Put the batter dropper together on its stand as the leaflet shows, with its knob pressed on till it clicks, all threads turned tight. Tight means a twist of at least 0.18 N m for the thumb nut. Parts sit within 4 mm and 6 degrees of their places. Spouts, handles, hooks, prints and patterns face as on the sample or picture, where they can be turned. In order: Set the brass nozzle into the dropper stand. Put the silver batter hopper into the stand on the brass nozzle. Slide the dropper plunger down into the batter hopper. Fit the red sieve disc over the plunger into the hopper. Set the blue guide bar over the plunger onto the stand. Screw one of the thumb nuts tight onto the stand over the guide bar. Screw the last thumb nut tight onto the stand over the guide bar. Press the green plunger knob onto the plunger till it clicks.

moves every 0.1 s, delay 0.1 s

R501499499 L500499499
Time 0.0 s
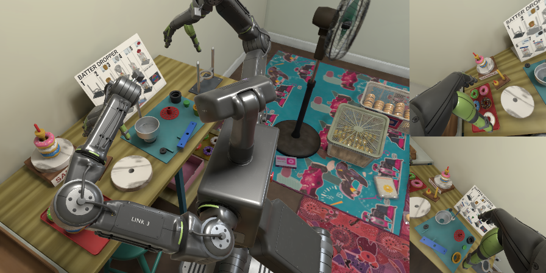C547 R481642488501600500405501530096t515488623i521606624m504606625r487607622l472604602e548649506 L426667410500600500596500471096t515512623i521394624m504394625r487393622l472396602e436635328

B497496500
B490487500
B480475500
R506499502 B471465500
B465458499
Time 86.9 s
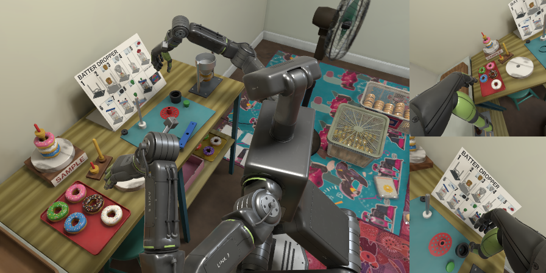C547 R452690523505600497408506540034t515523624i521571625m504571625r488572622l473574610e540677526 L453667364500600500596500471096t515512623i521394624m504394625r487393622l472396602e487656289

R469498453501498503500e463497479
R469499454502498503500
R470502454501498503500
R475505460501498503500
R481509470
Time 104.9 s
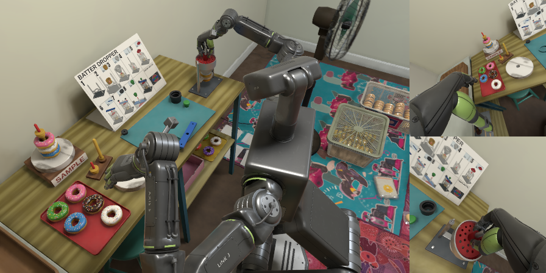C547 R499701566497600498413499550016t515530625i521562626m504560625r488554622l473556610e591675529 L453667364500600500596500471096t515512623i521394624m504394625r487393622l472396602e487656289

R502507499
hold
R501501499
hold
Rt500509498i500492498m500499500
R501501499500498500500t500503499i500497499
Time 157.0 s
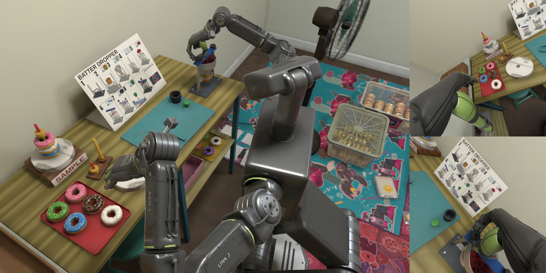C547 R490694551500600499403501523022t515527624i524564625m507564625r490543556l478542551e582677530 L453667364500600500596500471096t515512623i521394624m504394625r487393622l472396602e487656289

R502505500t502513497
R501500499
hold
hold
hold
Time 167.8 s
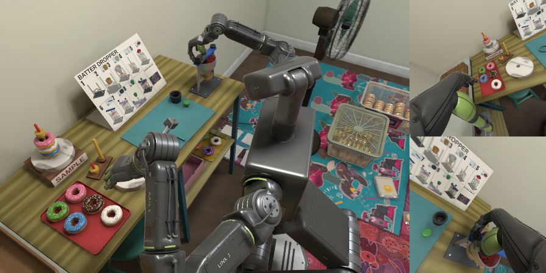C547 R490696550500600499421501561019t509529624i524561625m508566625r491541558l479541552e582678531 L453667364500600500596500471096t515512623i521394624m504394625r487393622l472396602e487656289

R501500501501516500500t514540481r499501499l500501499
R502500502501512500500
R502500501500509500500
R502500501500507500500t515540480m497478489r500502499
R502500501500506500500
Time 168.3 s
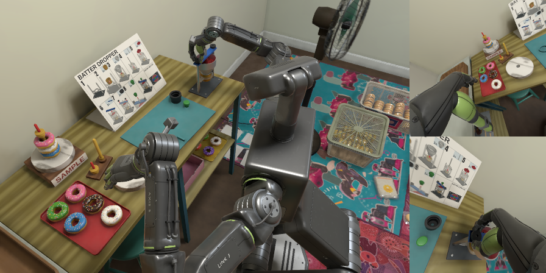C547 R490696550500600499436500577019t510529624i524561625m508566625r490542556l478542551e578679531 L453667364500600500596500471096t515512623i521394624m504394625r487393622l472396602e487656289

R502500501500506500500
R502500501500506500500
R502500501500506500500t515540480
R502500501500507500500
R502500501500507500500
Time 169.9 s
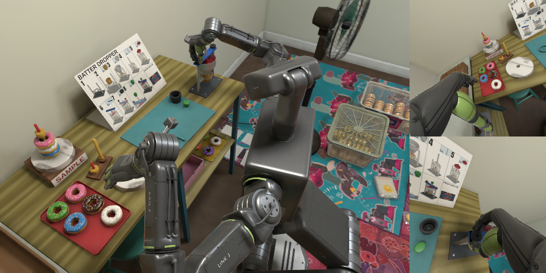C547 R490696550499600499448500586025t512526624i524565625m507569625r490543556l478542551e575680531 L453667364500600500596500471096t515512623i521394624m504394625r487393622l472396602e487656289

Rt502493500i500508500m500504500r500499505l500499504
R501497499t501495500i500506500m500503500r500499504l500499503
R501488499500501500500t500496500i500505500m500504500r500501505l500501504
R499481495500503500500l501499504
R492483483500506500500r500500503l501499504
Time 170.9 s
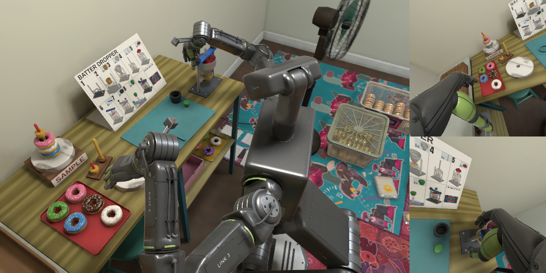C547 R482694536499600499465501593054t515513624i524581625m507581626r490540565l479539560e558682531 L453667364500600500596500471096t515512623i521394624m504394625r487393622l472396602e487655289

R490542478500512500500e481504496
R493544484500512500500e481506495
R495544489500512500500
R498542492500510500500
R499534496500506500500
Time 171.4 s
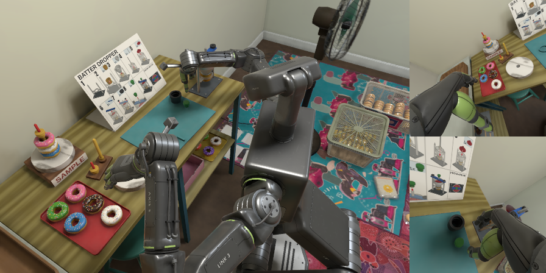C547 R476716526500600500487500599054t515512624i524581625m507581626r490540566l479539560e551684529 L453667364500600500596500471096t515512623i521394624m504394625r487393622l472396602e487656289

R501524498500503500500
R501512499
hold
hold
hold
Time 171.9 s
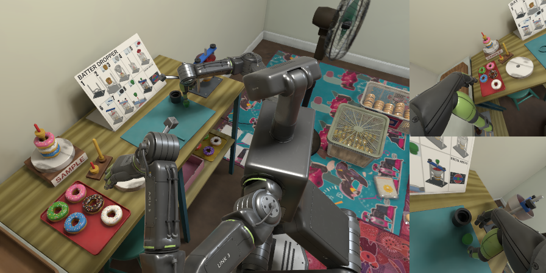C547 R476727525500600500493500600054t515512624i524581625m507581626r490540566l479539560e550689528 L453667364500600500596500471096t515512623i521394624m504394625r487393622l472396602e487656289

hold
hold
R502499500
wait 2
R501510499t500503500i500497500m500497499
R501520499500501500500t500506500i500495500m500495499
R502524499i500495500m500495500
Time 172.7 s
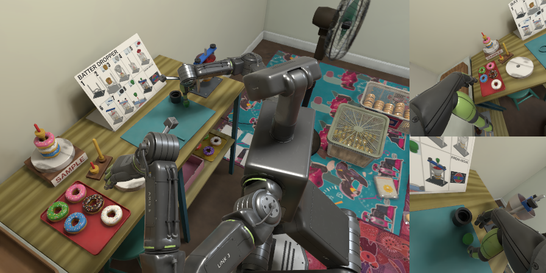C547 R476729525500600500493500600051t515514624i524580625m507580625r490540566l479539560e550689529 L453667364500600500596500471096t515512623i521394624m504394625r487393622l472396602e487656289

R502521499t500504500i500495500m500496500
R502515500t500503500i500495500m500496500
R501509500t500503500i500495500m500495500
Rt500503500i500495500m500496500
R501501499t500503500i500495500m500496500
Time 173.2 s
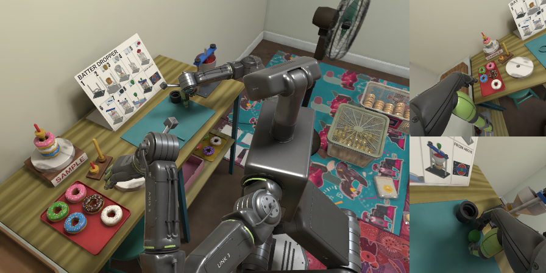C547 R476737525500600500494500600036t515520624i524571625m507572625r490540566l479539560e551693528 L453667364500600500596500471096t515512623i521394624m504394625r487393622l472396602e487656289

Rt500504500i500495500m500496500
Ri500495500m500496500
Rt500498500i500495500m500496500
Ri500495500m500496500
Ri499494500m500496500
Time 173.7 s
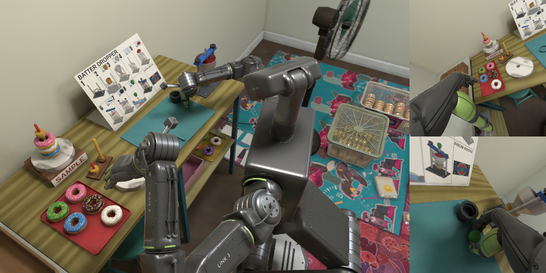C547 R476738525500600500494500600027t515522624i524564626m507566625r490540566l479539560e551693528 L453667364500600500596500471096t515512623i521394624m504394625r487393622l472396602e487656289

Ri499494500m500496500
Ri500499499m500495500
Ri500501499m500495500
Rm500495500
Rt500506500i500497500m500499500
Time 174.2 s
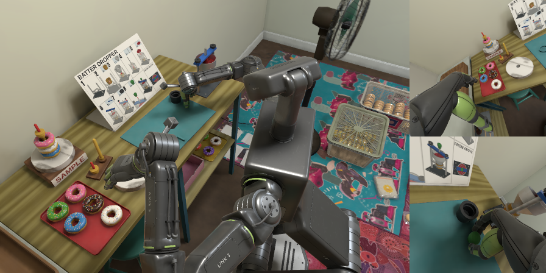C547 R476737525500600500494500600026t515519624i524560625m507560626r490540566l479539560e551693528 L453667364500600500596500471096t515512623i521394624m504394625r487393622l472396602e487656289

Rt500511498i499494499m499499498r500501498l500501498
Rt500508499i499496500m499500499r500500497l501500497
Rm500498498r500500497l501500497
Rt501507499i499496499m500496498r500500497l501500497
Rt501508499r500500497
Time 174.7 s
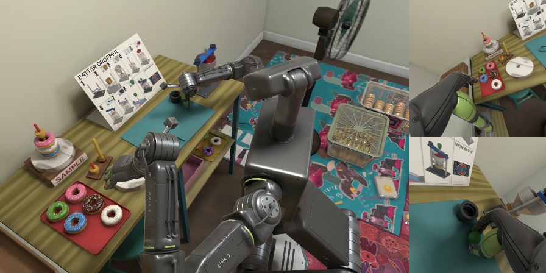C547 R476737525500600500494500600024t514521624i523559626m506561625r490540563l479539557e551693528 L453667364500600500596500471096t515512623i521394624m504394625r487393622l472396602e487656289

Rr500500497l500500498
Rt501509499r500500497l500500498
Rl500501498
hold
R502501500r499501499l500501499
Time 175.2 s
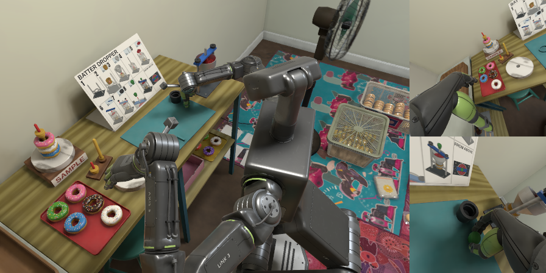C547 R476737525500600500493500600024t514521624i523559626m506561625r491540558l479540553e551693528 L453667364500600500596500471096t515512623i521394624m504394625r487393622l472396602e487656289

hold
hold
R501490500t501510498i500495498r500501499l500501499
R501477500500498500500t501512498i499494498m500495499e494489500
R502462501500492500500r500501499l500501499e499484502
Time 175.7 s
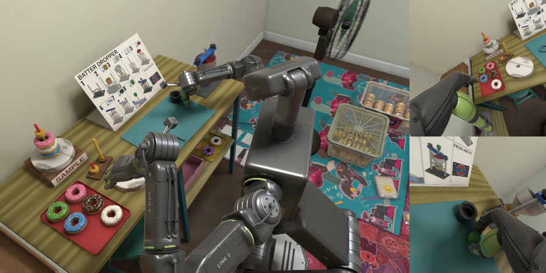C547 R476735525500600500493500600023t514521624i524559625m506561625r490541557l478541552e551692528 L453667364500600500596500471096t515512623i521394624m504394625r487393622l472396602e487656289

R503454503500486500500m500495498r500501499
R505450507500483500500
R507450510500481501500
R509451514499481501500
R511452517499481500500
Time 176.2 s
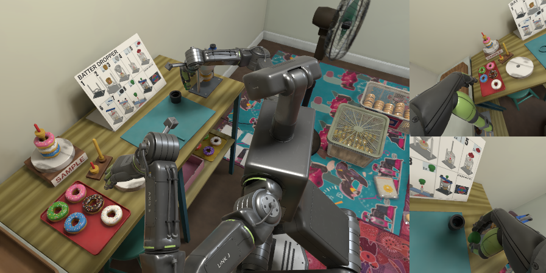C547 R478710529500600500466500594023t514522624i523559626m506560625r490542556l478542551e557683531 L453667364500600500596500471096t515512623i521394624m504394625r487393622l472396602e488656289

R513455522500481500500
R515458526500481500500
R518462530500481500500
R520466533500481500500
R522471537500481500500
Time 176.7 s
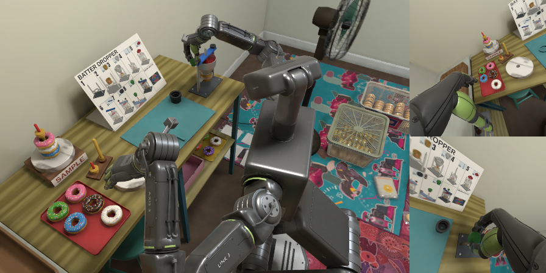C547 R486688542500600499435501576023t514522624i523559626m506560625r490542556l478542551e569677532 L453667364500600500596500471096t515512623i521394624m504394625r487393622l472396602e487656289

R523477539500482501500
R524485540500482501500
R523493538501484500500
R517503529501489500500
R511509519
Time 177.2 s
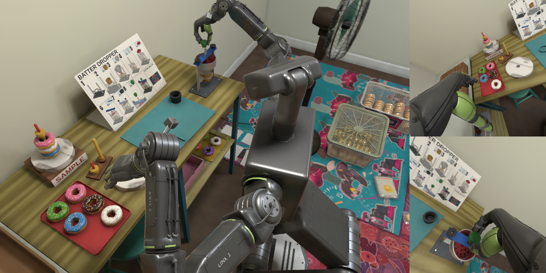C547 R498679562500600498415501552023t514522624i523559626m506560625r490542556l478542551e578675531 L453667364500600500596500471096t515512623i521394624m504394625r487393622l472396602e487656289

R506508509
R503503501501500500500
hold
hold
R501500499
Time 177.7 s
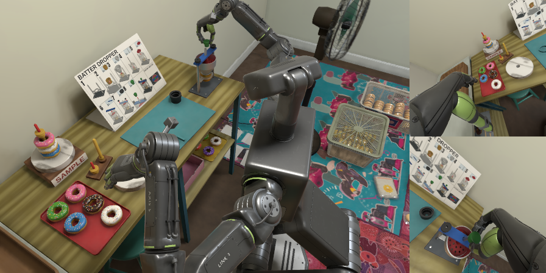C547 R499681566500600499414500550023t514522624i523559626m506560625r490542556l478542551e580675531 L453667364500600500596500471096t515512623i521394624m504394625r487393622l472396602e487656289

hold
R500501499
R499503500499500501500
R498504501498500501500
R498504501498500501500
R499504499
R500505498
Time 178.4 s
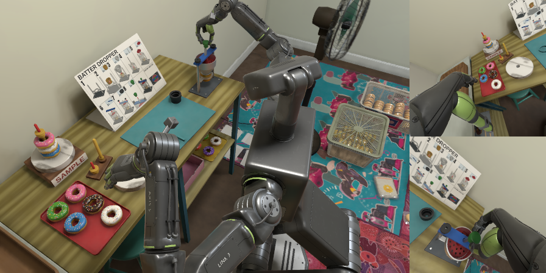C547 R498683567499600497414501550023t514522624i523559626m506560625r490542556l478542551e580675531 L453667364500600500596500471096t515512623i521394624m504394625r487393622l472396602e487656289

R501506499
R501506499
R501505499
R501505499
R501506499
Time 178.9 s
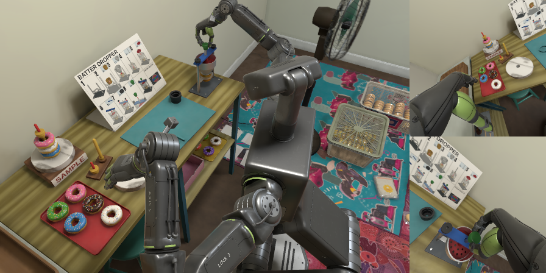C547 R498686567499600497414500550023t514522624i523559625m506560625r490542556l478542551e581676531 L453667364500600500596500471096t515512623i521394624m504394625r487393622l472396602e487656289

R501505499
R501500499
hold
hold
hold
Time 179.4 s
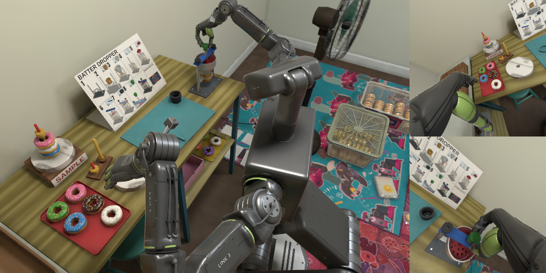C547 R498686567499600497414500550023t514521624i523559625m506560625r490542556l478542551e582676531 L453667364500600500596500471096t515512623i521394624m504394625r487393622l472396602e487656289

hold
hold
R502501499t501516497i499492497m499494498
R502503499t503529491i498486494m499488495r500500501l501499501
R501504499t505541484i496480491m499482491
R501506499t505541483i496480491r500501500
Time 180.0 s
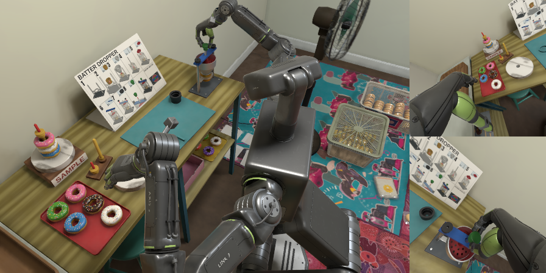C547 R498686567498600497414500550021t514522624i524558625m506560625r490542557l478541552e582676530 L453667364500600500596500471096t515512623i521394624m504394625r487393622l472396602e487656289

R501507499t505542482i497477490m499480490l500501499
R502508500m499481491
R501509500r500500499
Ri494480490m500480490
hold
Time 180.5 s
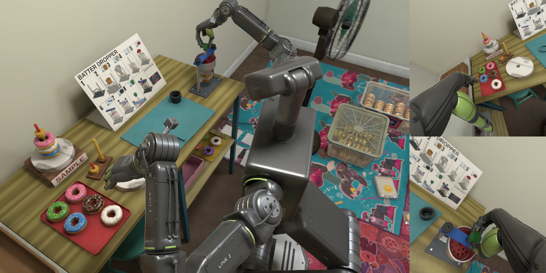C547 R498687566498600497414499550019t514523624i526556625m505560625r490543556l478542551e583676530 L453667363500600500596500471096t515512623i521394624m504394625r487393622l472396602e487656289

hold
R501510501
R502511501
R502512500
hold
R501513501
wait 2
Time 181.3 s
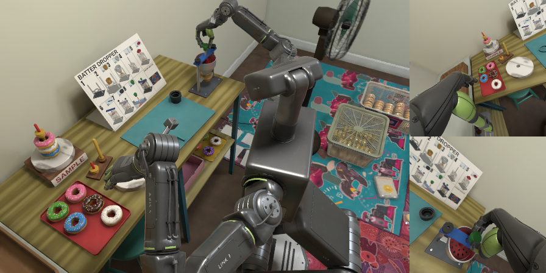C547 R498687566497600497414499550020t513523624i524557625m505560625r490543556l478542551e583676530 L453667363500600500596500471096t515512623i521394624m504394625r487393622l472396602e487656289

R501514501
R501515501
R502516501
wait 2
R501518501
R501519501
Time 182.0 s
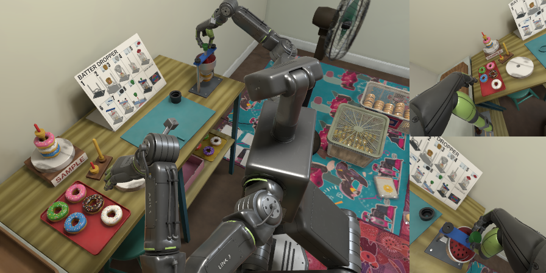C547 R498687566497600498414499550020t513523624i524557625m505560625r490543556l478542551e583676530 L453667363500600501596500471096t515512623i521394624m504394625r487393622l472396602e487656289

R502519501
R502520502
hold
hold
R501513501t503523494i498490496m500489495
R501507500t500499500i500499500m500499500
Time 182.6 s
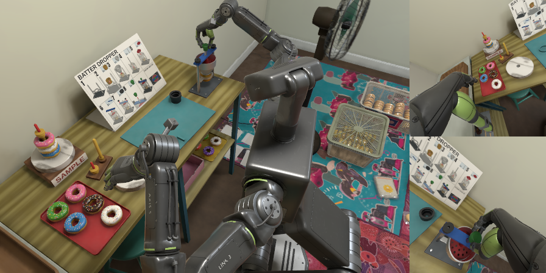C547 R498687566497600498414499551020t513523624i524557625m505560625r490543556l478542551e583676530 L453667363500600501596500471096t515512623i521394624m504394625r487393622l472396602e487656289

R501504500t500498500i500502500m500502500
R502502499t500497500i500504500m500504500
R503500498t501494499i502515500m500513500r500499502l500499501
Rt502491500i500520500m500518500r500497503l500500503
Rt502496500i499514500m501512500r500498506l500499503
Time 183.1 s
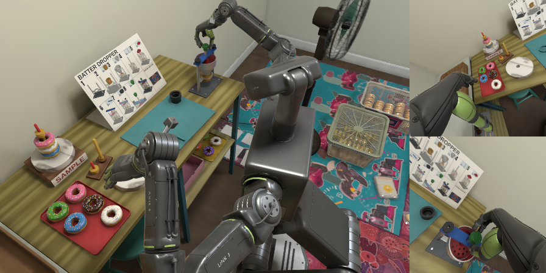C547 R498687566499600497414501550037t513516623i526567625m505569625r490542557l478541552e582676530 L453667364500600500596500471096t515512623i521394624m504394625r487393622l472396602e487656289

R501500499t501502501m501504501r500499504l501498506
R501499499t501498501i499506501m500505501r500500503
R501490499t500490500i499512500m500512500r500500502l500500503
R503479498t500490500r500500502l500500502
R507470491t500494500r500500502
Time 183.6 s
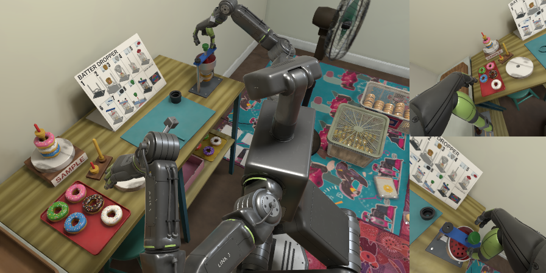C547 R498684566499600497414500550063t515508624i524585625m506586625r490540563l478540558e582676531 L453667364500600500596500471096t515512623i521394624m504394625r487393622l472396602e487656289

R511467482i500502500m500502500r500500502
R516471474r500500502
R519479470
R518486473
R513491480
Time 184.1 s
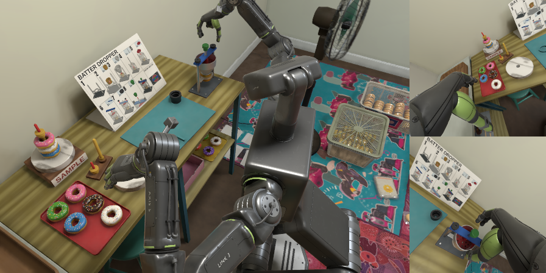C547 R505670555499600497414500550070t515504624i524589625m506590625r490540566l479539559e581674531 L453667364500600500596500471096t515512623i521394624m504394625r487393622l472396602e487656289

R507496489
hold
hold
hold
hold
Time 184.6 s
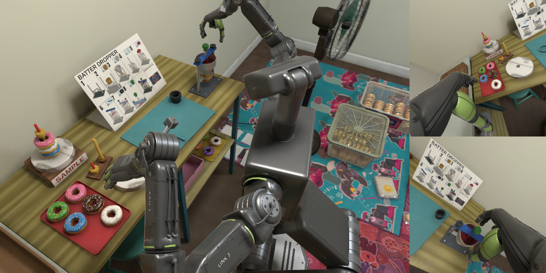C547 R507669551499600497414500550070t515504624i524589625m506590625r490540566l479539559e583674530 L453667364500600500596500471096t515512623i521394624m504394625r487393622l472396602e487656289

hold
hold
hold
hold
hold
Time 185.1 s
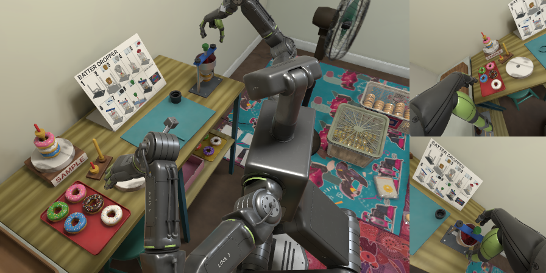C547 R507669551499600497414500550070t515504624i524589625m506590625r490540566l479539559e583674530 L453667364500600500596500471096t515512623i521394624m504394625r487393622l472396602e487656289

done
